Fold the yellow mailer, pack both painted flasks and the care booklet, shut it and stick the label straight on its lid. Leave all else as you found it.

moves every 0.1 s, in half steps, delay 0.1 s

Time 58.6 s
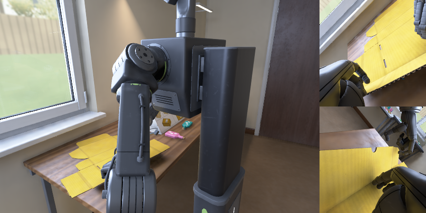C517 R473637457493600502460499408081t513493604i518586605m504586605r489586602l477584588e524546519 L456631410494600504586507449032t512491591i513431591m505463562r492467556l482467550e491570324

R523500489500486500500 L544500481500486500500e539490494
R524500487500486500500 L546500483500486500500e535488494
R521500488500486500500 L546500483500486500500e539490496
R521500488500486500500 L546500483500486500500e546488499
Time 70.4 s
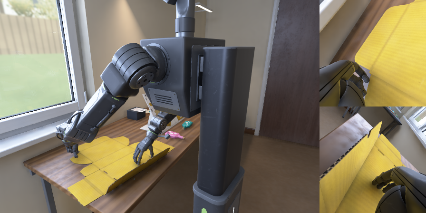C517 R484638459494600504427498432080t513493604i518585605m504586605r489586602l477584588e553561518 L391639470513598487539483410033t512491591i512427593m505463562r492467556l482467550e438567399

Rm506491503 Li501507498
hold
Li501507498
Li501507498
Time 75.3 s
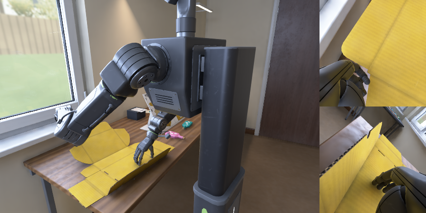C517 R485638458495600503429499430077t513496604i518585605m503585605r489586602l477584588e551560518 L396621465519595475539469413029t512491591i513434590m505463562r492467556l482467550e433565392

hold
Rt502502501m495499503 Li501507501
Li501506501
Li501506501
Rt502502500m495499502 Li501506500
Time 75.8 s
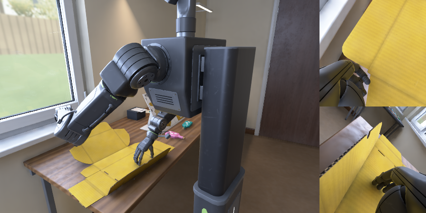C517 R485638458495600503429498430077t513495604i518585605m503585605r489586602l477584588e551560518 L396621465519595475539469413030t512491591i513433591m505463562r492467556l482467550e433565392

Li501506500
Rm495500502 L498508502i501505500
L489508511500502500500
Rt503501500 L478524516504500502500
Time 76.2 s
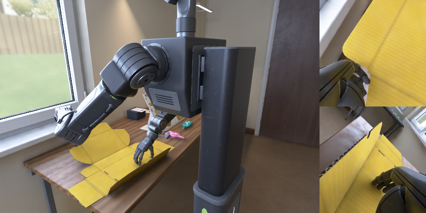C517 R485638458495600503429499430077t512496604i518585605m503585605r489586602l477584588e551560518 L395621465519595474538469413030t512491591i513432592m505463562r492467556l482467550e433564392

Rm496500502 L474548519510500503500
L474568515511500505500i500502499
Rt503502501 L481580512509500505500i500500499
L487564507i500498499
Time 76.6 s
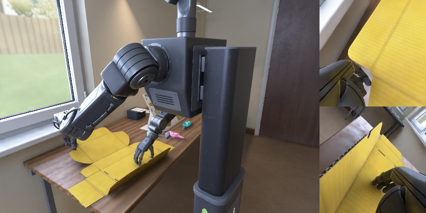C517 R485638458495600503429499430077t512496604i518585605m503585605r489586602l477584588e551560518 L391629468518596479539473412028t512491591i513436591m505463562r492467556l482467550e434563398

L494540503i499496500
Rt503501500 L496516502502500502500i499495500
Rt504501500
hold
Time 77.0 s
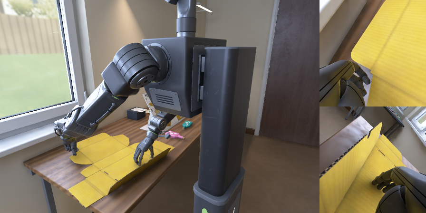C517 R485638458495600503429499430077t513496604i518585605m503585605r489586602l477584588e551560518 L390636469517597481539475411031t512491591i513431591m505463562r492467556l482467550e436563404

Rm496501502
hold
hold
L498502502
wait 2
Rm496501503
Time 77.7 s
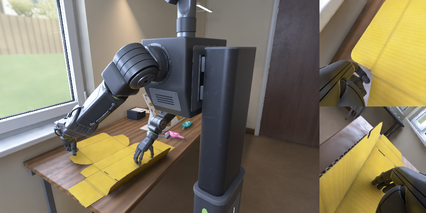C517 R485638458495600503429499430077t513496604i518585605m503586605r489586602l477584588e551560518 L390636469516597481539476411031t512491591i513431591m505463562r492467556l482467550e436562404

L498500500
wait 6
Rm496502502
hold
hold
hold
Rt504500500
hold
hold
hold
Rt503501500
hold
Rm496502501
hold
hold
hold
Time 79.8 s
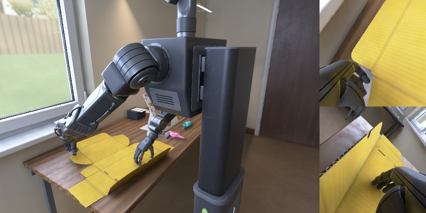C517 R485638458495600503429499430077t513496604i518585605m503586605r489586602l477584588e551560518 L390636469516597481539476411031t512491591i513431591m505463562r492467556l482467550e436562404

hold
Rm496502502
Ri499501500
hold
hold
hold
hold
Ri500499500m496501503
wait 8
Rm495502502 L500512500
L502520498496500498500
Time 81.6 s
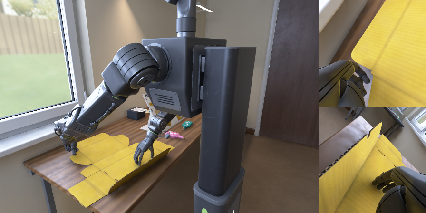C517 R485638458495600503429499430077t513496604i517585605m503586605r489586602l477584588e551560518 L390636469516597481539476411031t512491591i513431591m505463562r492467556l482467550e436562405

L513520491494500497500
L526506487493500495500
L526482481493494491500
L524460483494488483500
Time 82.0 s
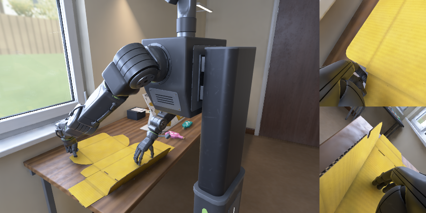C517 R485638458495600503429499430077t513496604i517585605m503586605r489586602l477584588e551560518 L392638468518596478539472412031t512491591i513431591m505463562r492467556l482467550e437564403

L520444482499480476500
L522440482501476472500
L525440479503474470500i500502500
L529442475505472470500m500501500
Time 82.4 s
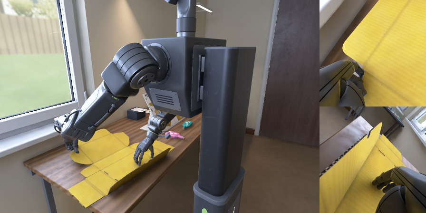C517 R485638458495600503429499430077t513496604i517585605m503586605r489586602l477584588e551560518 L396629465532593480545467417033t512491591i512428591m505463563r492467556l482467550e435565395

L532444471505472470500e491506439
L534450470505474472500i501506500e487502436
L527466475503482478500i501507499m500501498e489498452
Li501508499
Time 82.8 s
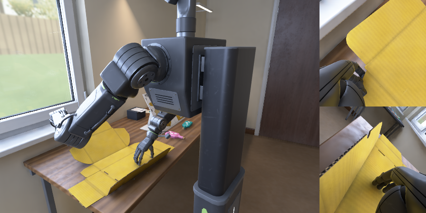C517 R485638458495600503429499430077t513496604i517585605m503586605r489586602l477584588e551560518 L401619462548587489552462423034t512491591i512426592m505463564r492467556l482467550e433566386

Li501509498
Li501510498m501501499
hold
Li501510498
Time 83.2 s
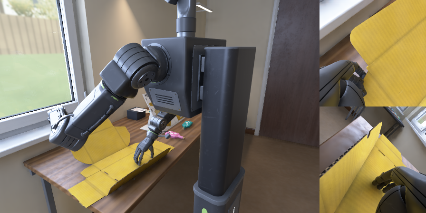C517 R485638458495600503429499430077t513496604i517585605m503586605r489586602l477584588e551560518 L403617461551586491552461424032t512491591i512428592m505464562r492467556l482467550e433566385

hold
Li501509498
hold
Li501509497m500499501
hold
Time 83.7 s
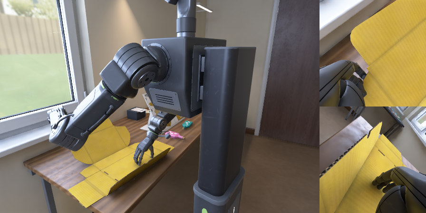C517 R485638458495600503429499430077t513496604i517585605m503586605r489586602l477584588e551560518 L403617461551586491552461424031t512491591i512429592m506465561r492467556l482467550e433566385

hold
Li501509497
Li502510497m499499502
hold
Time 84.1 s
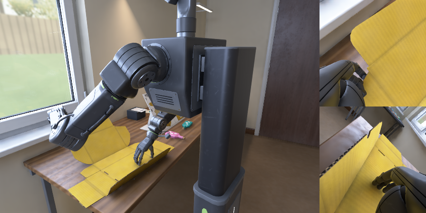C517 R485638458495600503429499430077t513496604i517585605m503586605r489586602l477584588e551560518 L403617461551586491552461424031t512491591i513430591m506464561r492467556l482467550e433566385

hold
Lm500498503
hold
Lm500498503
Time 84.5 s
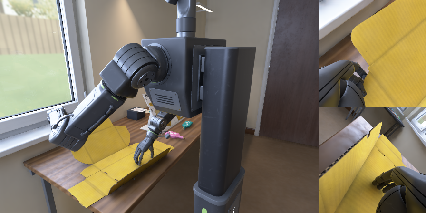C517 R485638458495600503429499430077t513496604i517585605m503586605r489586602l477584588e551560518 L402617461551586491553461425031t512491591i513429591m505464561r492467556l482467550e433566385

Lm500498503
L505508495500500498500
Li500511497m500498503
hold
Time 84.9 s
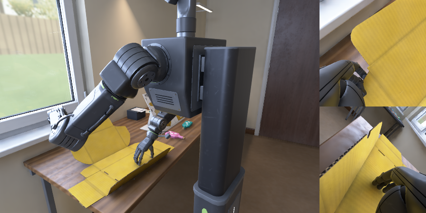C517 R485638458495600503429499430077t513496604i517585605m503586605r489586602l477584588e551560518 L403617461551586491553461424032t512491591i513429591m505464562r492467556l482467550e433566384

Lm500498503
Li501512496
Lm500498504
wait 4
Lm500497503
Li501513496
hold
hold
hold
Li502513496
Lm499499502
Li502514496
hold
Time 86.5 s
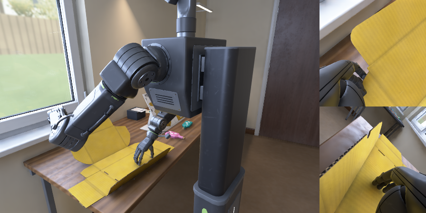C517 R485638458495600503429499430077t513496604i517585605m503586605r489586602l477584588e551560518 L403617461551586491553461424031t512491591i513430591m505463562r492467556l482467550e433566384

hold
Rm495501502 L504510496i501513495
hold
hold
hold
Li501512496
Lm500498504
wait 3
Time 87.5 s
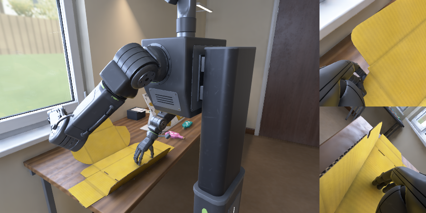C517 R485638458495600503429499430077t513496604i517585605m503586605r489586602l477584588e551560518 L402617461551586492553461424031t512491591i513431591m505464562r492467556l482467550e433566384

hold
hold
hold
Li501511497
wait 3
L500510502t501499500i501508498m500498503
L497510508t501496500i500502500m500499501e492490513
L495510511i500501500e490486515
L495508509t500495500i500501500e490486513
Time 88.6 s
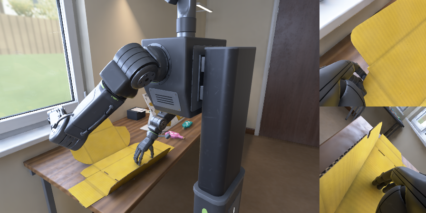C517 R485638458495600503429499430077t513496604i517585605m503586605r489586602l477584588e551560518 L402618462551585491553461425029t513488591i512429592m506463562r492467556l482467550e432565386

L495506509t500496500i500501500e495490511
L495506509m499500500
L495506509
L497506510t500499500
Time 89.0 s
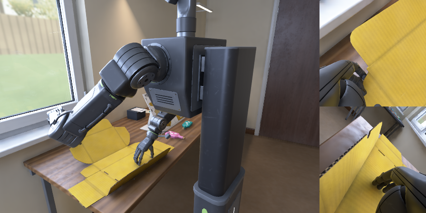C517 R485638458495600503429499430077t513496604i517585605m503586605r489586602l477584588e551560518 L401618463552585491553460425026t513484591i512429592m505463563r492467556l482467550e431563387

L497506510
L497506510t500502500i501503500m501500500
L495506509t500496499i501509499m501500498r500499498l500500498
L495504507t501490497i502516496m500500497r500500497
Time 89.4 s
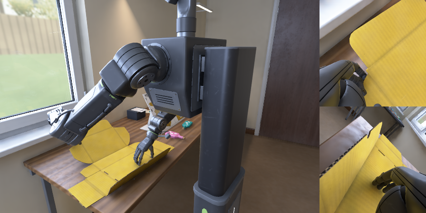C517 R485638458495600503429499430077t513496604i517585605m503586605r489586602l477584588e551560518 L400619465552585491552460425024t513484591i513431592m505463562r492466555l482467550e431563390

L493504507t501486495i503518494m500500497l501500498
L495504507t501489497i502513496m500500497r500500498l501499498
L495504505t501489497i502512495m500500498r500500498
L498504504t502491498i502510496m500500498r500500498l500500498
